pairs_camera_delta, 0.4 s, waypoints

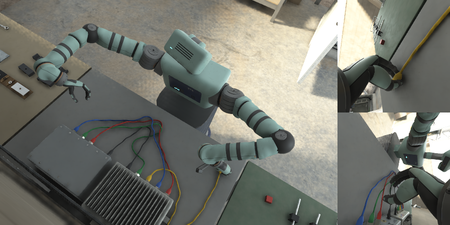R -408 -64 1166, 14 86 48, 90 -31 29, 34, tips 13 16 105, 20 63 105, 5 62 105. L 251 275 1186, 5 29 96, -88 -44 18, 14, tips 13 -24 104, 20 -50 105, 5 -50 105. Base. Camera 1141, 9 -53 -85

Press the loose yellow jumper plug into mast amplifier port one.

R: position x=+0 y=+0 z=+0 grip=+1 thumb thumb_x=+0 thumb_y=+0 thumb_z=+0 index index_x=+0 index_y=+0 index_z=+0 | L: position x=-3 y=-24 z=-30 rotation rx=+0.3 ry=-1.6 rz=-2.5 grip=-14 thumb thumb_x=+1 thumb_y=-13 thumb_z=-4 index index_x=-1 index_y=+6 index_z=-2 middle middle_x=+0 middle_y=+5 middle_z=-2 | base forward=+0 left=+0 turn_left=+0.0
